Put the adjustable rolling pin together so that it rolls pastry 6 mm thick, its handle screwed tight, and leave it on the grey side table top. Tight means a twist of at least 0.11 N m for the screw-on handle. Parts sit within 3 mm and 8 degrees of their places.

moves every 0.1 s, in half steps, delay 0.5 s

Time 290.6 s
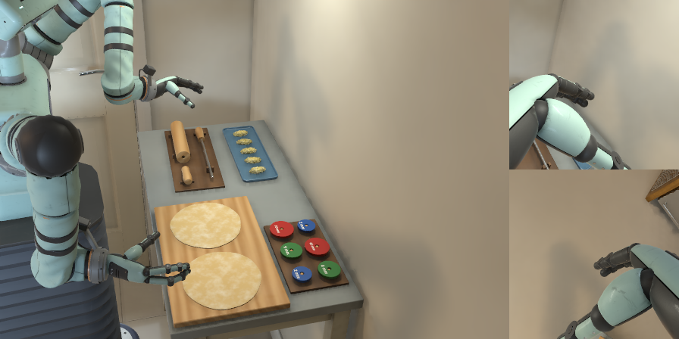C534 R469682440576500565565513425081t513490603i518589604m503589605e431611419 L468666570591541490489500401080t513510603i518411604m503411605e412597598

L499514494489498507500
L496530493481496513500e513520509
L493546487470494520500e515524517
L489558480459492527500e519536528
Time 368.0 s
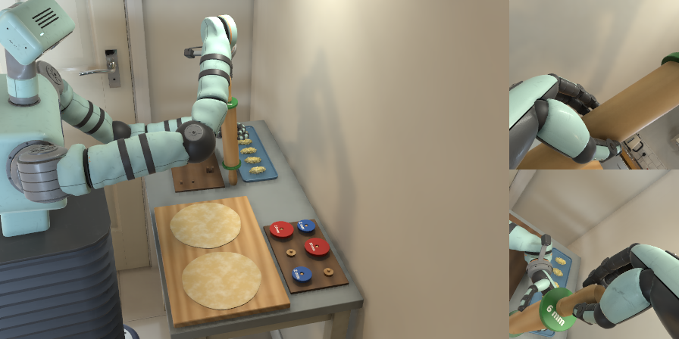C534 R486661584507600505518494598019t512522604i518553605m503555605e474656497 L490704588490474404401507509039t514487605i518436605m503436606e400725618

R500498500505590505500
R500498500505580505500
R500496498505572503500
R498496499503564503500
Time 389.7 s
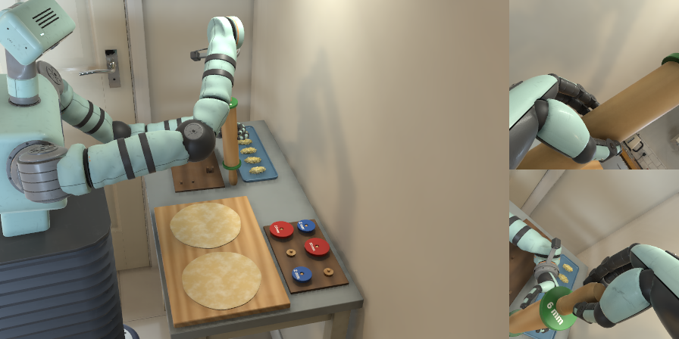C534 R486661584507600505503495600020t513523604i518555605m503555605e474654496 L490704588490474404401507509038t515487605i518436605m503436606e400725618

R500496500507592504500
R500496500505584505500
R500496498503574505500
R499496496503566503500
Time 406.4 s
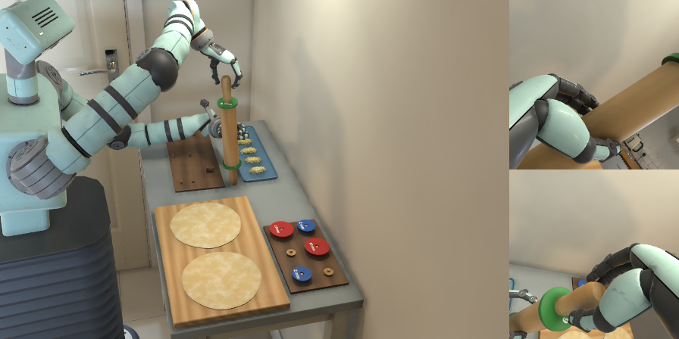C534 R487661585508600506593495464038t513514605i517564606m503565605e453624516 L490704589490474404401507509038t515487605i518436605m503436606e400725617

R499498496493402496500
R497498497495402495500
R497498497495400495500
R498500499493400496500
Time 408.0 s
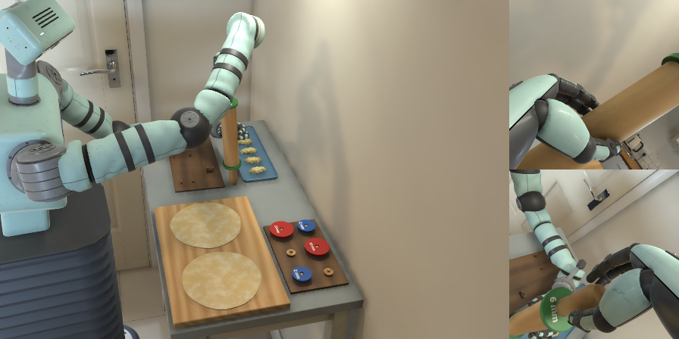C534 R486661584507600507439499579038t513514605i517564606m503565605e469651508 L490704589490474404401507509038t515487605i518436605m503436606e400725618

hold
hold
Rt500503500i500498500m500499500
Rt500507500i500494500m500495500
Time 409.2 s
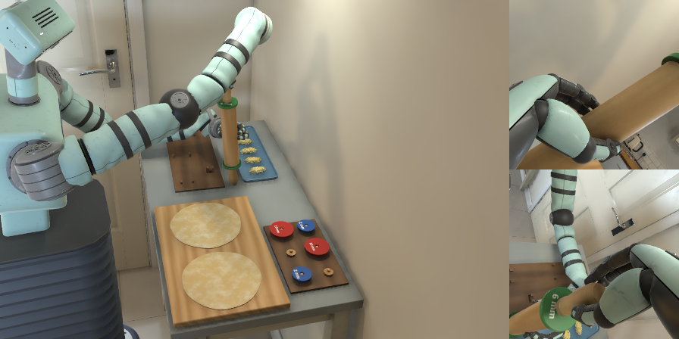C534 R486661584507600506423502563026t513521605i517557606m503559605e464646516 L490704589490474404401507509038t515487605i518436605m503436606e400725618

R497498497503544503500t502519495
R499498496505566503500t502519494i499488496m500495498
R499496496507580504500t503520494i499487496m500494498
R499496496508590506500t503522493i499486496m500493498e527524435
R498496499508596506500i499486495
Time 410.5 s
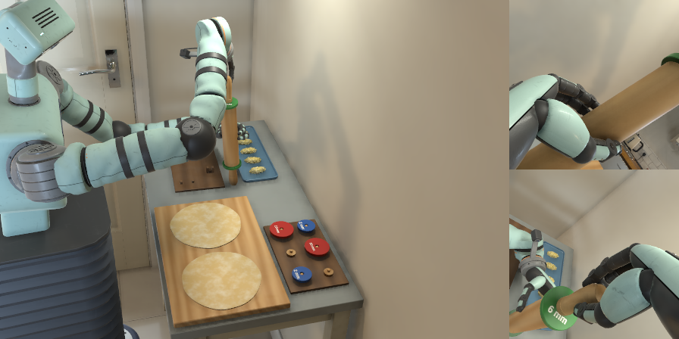C534 R486662584508600505531492595019t512523604i518553605m503556605e474650493 L490704588490474404401507509038t515487605i518436605m503435606e400725617

R500496498505578505500
R498496499505570503500
R498496499505562503500t504521493m500493497
R500496498503552503500t504520493
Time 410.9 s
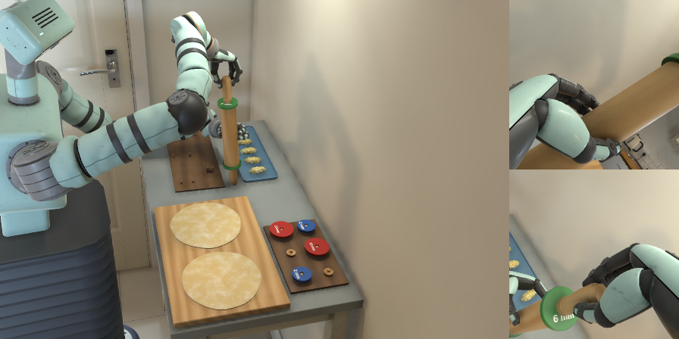C534 R487662584507600506587491548019t512523604i518553605m503556605e469636497 L490704588489474404401507509038t515487605i518436605m503435606e400725617

R500496498502534501500t504517495i499489497m500494498
Rt503516496i499490497
Rm501495498
hold
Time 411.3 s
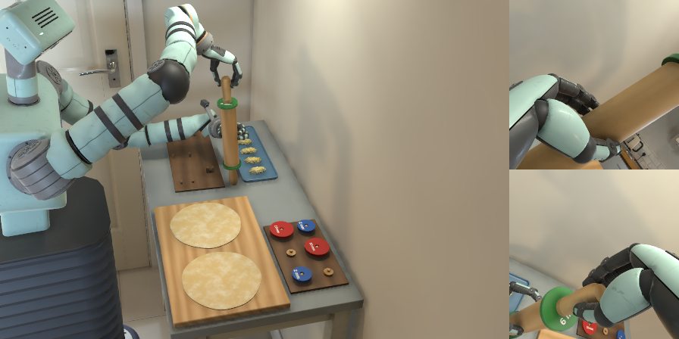C534 R487662585507600506599494490019t512523604i518553605m503556605e459626509 L490704588489474404401507509038t515487605i518436605m503436606e400725617

hold
hold
hold
hold
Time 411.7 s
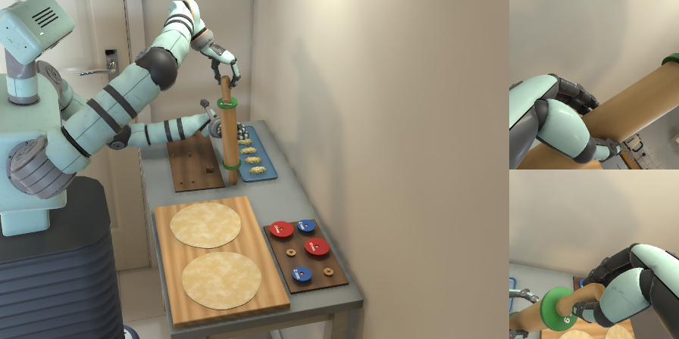C534 R487661585507600506593496464020t514523605i518554606m503556605e453624516 L490704589489474404401507509038t515487605i518436605m503436606e400725617

R499496496500502500500
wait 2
Rt501514496i499490497m500495498
Rt501506499i500495499m500498500
Rt500499500i500501500m500501500
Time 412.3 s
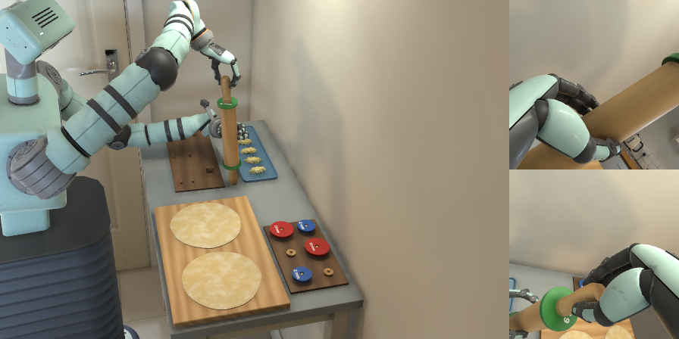C534 R487661585507600506593496464020t514523605i518554606m504556605e453624516 L490704589490474404401507509038t515487605i518436605m503436606e400725617

Ri500501500
R500498498t500499500i500502500m500502500
Rt500498500i500502500m500502500
Rt500496500i500504500m500504500
R499498496t500492500i500509500m500508500
Rt500494500i499507500m500505500
hold
Ri500501499
hold
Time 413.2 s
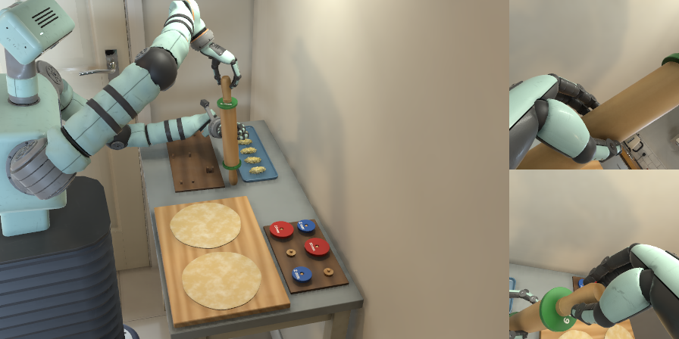C534 R487661585507600506593496463025t513520605i518557606m504558605e453624516 L490704589490474404401507509038t515487605i518436605m503436606e400725618

R500496498500498500500
R500496498498478499500e520514483
R497498497497450497500t499500499
R497498497495426495500
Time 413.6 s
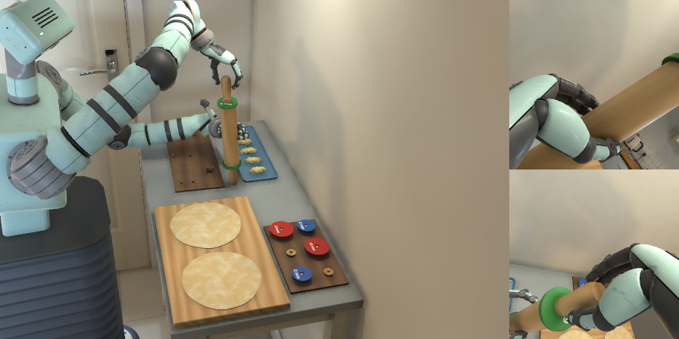C534 R487661585507600506593496463039t513514605i518565606m504565605e453624516 L490704589490474404401507509038t515487605i518436605m503436606e400725618

R499498496495410495500
R499498496493402496500
R497498497493400496500
R497498497495400495500
R498498499495400495500
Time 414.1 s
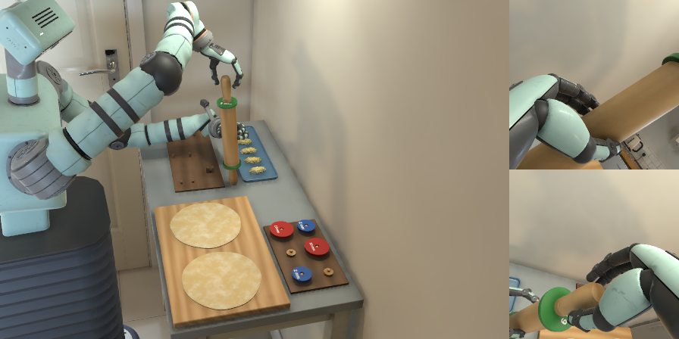C534 R487661585507600506598494481039t513514605i518565605m504565605e457626511 L490704589490474404401507509038t515487605i518436605m503435606e400725618

R498498499493400496500
R498500499493400496500
R499500496495400495500
R499498496495400495500
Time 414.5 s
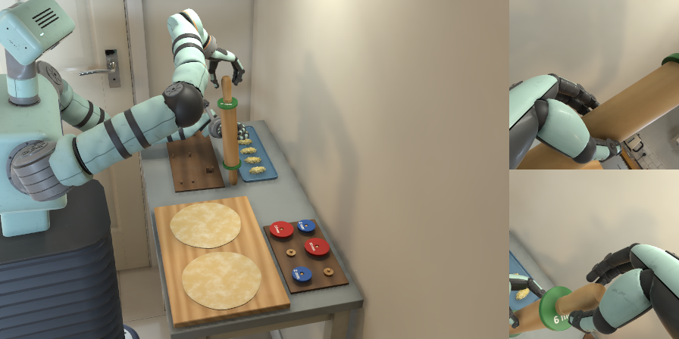C534 R487661585507600505586491551039t512514604i518565605m504565605e469637498 L490704589490474404401507509038t515487605i518436605m503436606e400725618

R500498498493400496500
R498498499493402496500
R496498499494410493500
R498498499494422493500
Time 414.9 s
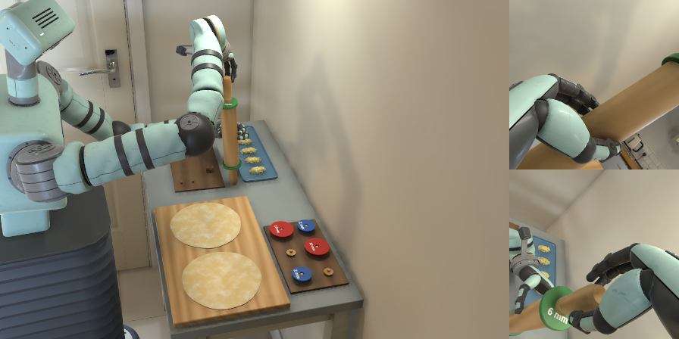C534 R486661584508600505527493596039t512514604i518565605m504565605e474650493 L490704589490474404401507509038t515487605i518436605m503436606e400725618

R498498499495448495500
hold
hold
hold
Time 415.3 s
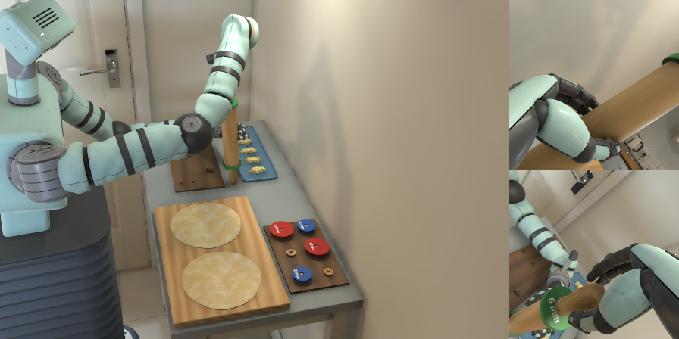C534 R487661584506600506454498589039t512513604i518565605m504565605e471653504 L490704588490474404401507509038t515487605i518436605m503436606e400725618

R499498494500500500500
hold
hold
Rt500501500i500499500m500499499
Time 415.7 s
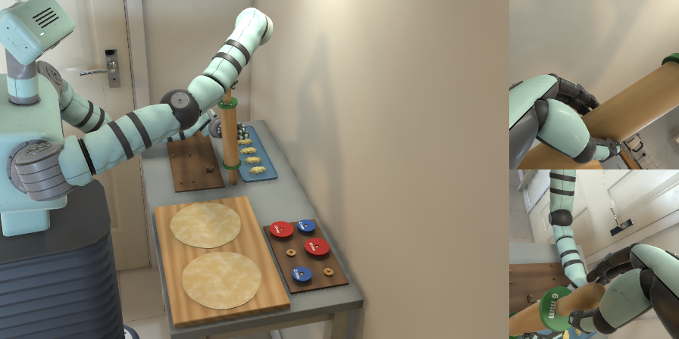C534 R486662584507600506423501563039t512513604i518565605m504565605e464647515 L490704589490474404401507509038t515487605i518436605m503435606e400725618

Rt500505500i500496500m500495499
Rm500495500
Ri500496500
Rt500503500i500496500m500496500
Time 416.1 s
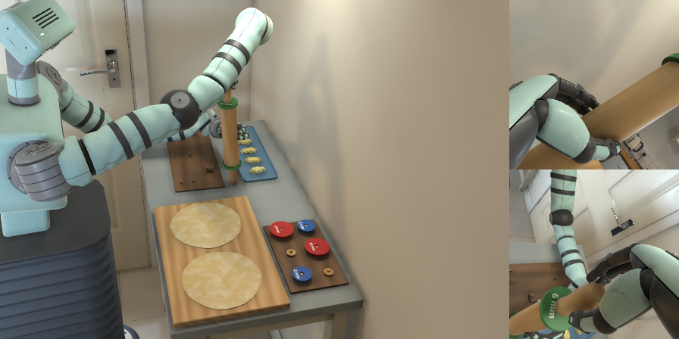C534 R487662584507600506423501563039t512513604i518565605m504565605e464647516 L490704589490474404401507509038t515487605i518436605m503436606e400725618

Rt500503500i500496500m500495500
Rt500503500i500496500m500495500
Rt500503500i500496500m500496500
Rt500499500i500496500m500501500
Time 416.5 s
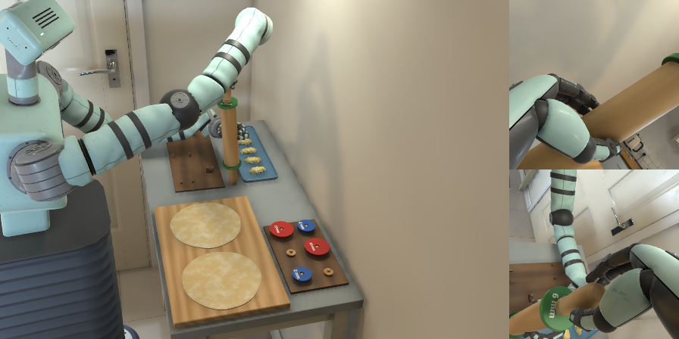C534 R487662584507600506423502564032t513517604i518562605m504561605e464647516 L490704589490474404401507509038t515487605i518436605m503436606e400725618

Ri500496500m500501500
Rt500505499i499498499m500498499
R498498499500518500500t501513498i499494498m500495499
R498498499502544501500
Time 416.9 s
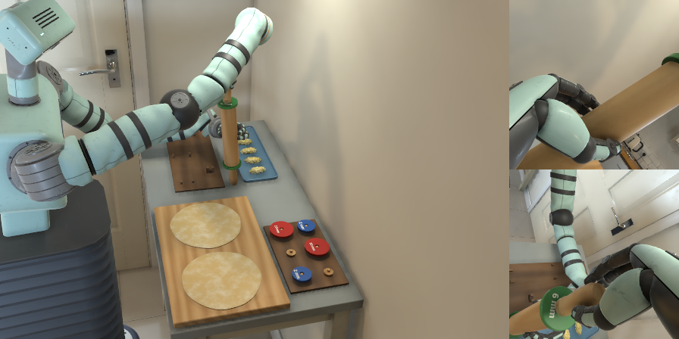C534 R487661584507600506423502564024t513520604i518557605m504556605e464646516 L490704589490474404401507509038t515487605i518436605m503435606e400725618

R499496496505566505500t501511498i500494498
R499498496507580504500t502512497i500492498m500495498
R498498499507590504500t502514496i500491497m500494497e527522434
R498498499510596506500t502517495i499490497m500493497
R498496500510598506500t502519494i499489496
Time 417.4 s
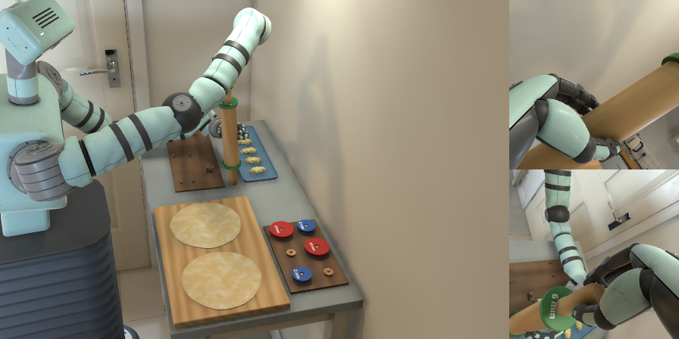C534 R486661584508600505430502571022t512521604i518554605m503555605e466648514 L490704589490474404401507509038t515487605i518436605m503435606e400725618

R498496500510596506500t502520494i499488496m501492498
R498496500510596506500
R498496500508598506500m501492497
R499498502508598506500e475442531
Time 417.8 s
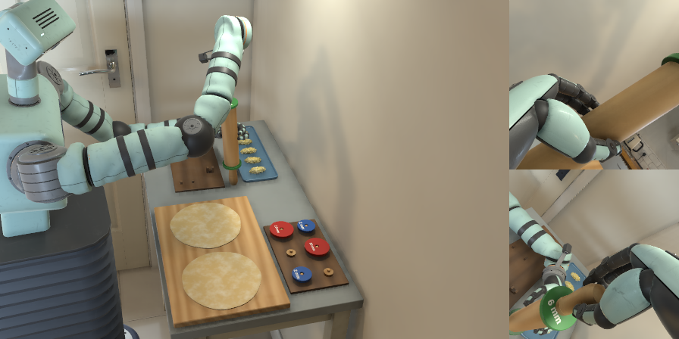C534 R487662584508600505485497599021t512522604i518554605m503555605e473653499 L490704588490474404401507509038t515487605i518436605m503436606e400725618

R500498502508598506500
R500496500508594506500
R500498500505588505500
R500496498505580503500
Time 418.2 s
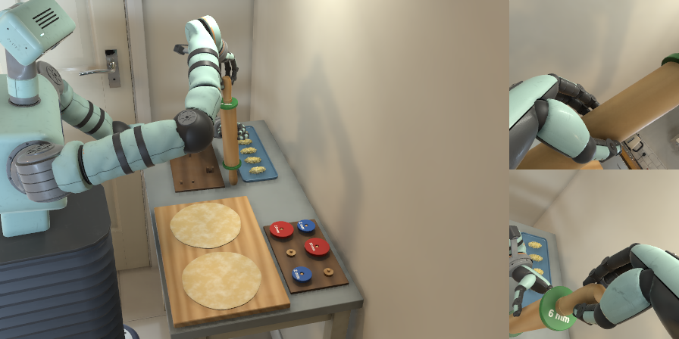C534 R487662584507600505555491583020t512522604i518554605m504555605e474646492 L490704588489474404401507509038t515487605i518436605m503436606e400725618

R500496498505572503500
R498498499503562503500
R498496499503552503500
R498496499502534501500
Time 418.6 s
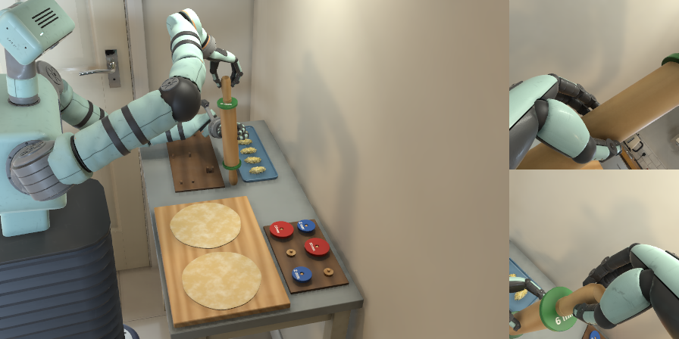C534 R487662585507600506596492525020t512522604i518554605m504555605e467633500 L490704589489474404401507509038t515487605i518436605m503435606e400725618

hold
hold
hold
R499496496
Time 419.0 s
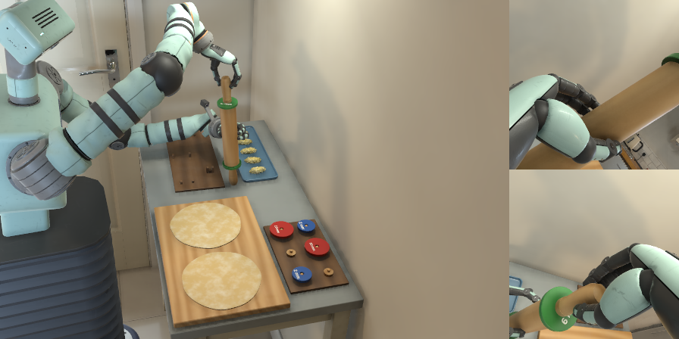C534 R487662585507600506596495474020t512522604i518554605m504555605e456625512 L490704589489474404401507509038t515487605i518436605m503436606e400725618

R499496496500502500500t502513496i499492498m500495498
Rt500503500i500498500m500499500
Rt500499500i500501500m500501500
Rt500499500i500501500m500501500
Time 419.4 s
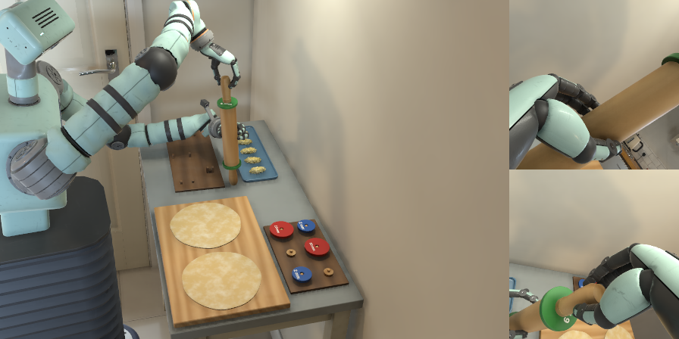C534 R487662585507600506593496464020t512522604i518554605m504555605e453624516 L490704589489474404401507509038t515487605i518436605m503436606e400725618

Rt500499500i500502500m500502500
Rt500498500i500502500m500502500
Rt500493500i500507500m500507500
Rt501494500i500507500m500507500
Rt501496500
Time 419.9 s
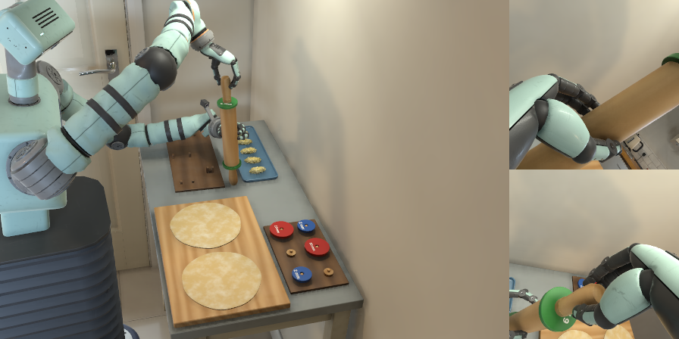C534 R487661585507600506593496463023t512520605i518555605m504556606e452623516 L490704589490474404401507509038t515487605i518436605m503436606e400725618

Ri500503500
hold
hold
R500498498500490498500
R498498499497464497500
